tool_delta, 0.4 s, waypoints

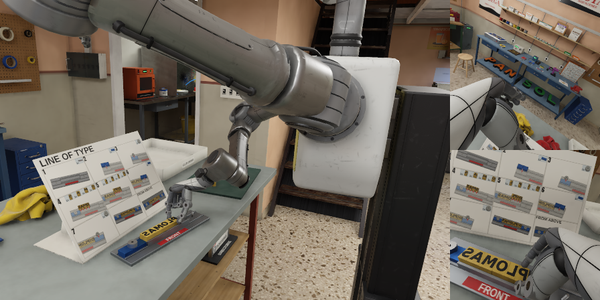R -140 495 935, -22 92 -32, -81 1 59, 14, tips 15 29 134, 17 70 136, 7 48 68, -11 47 60. L -269 -46 824, -18 57 80, 95 -11 29, 104, tips 9 10 133, 25 -112 135, 6 -113 135, -11 -113 131. Base. Camera 542, 1 27 96, 100 -4 0

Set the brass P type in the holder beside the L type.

R502500502500500500502t500499500i500501500m500499500r500499500 L500499500 B500500500
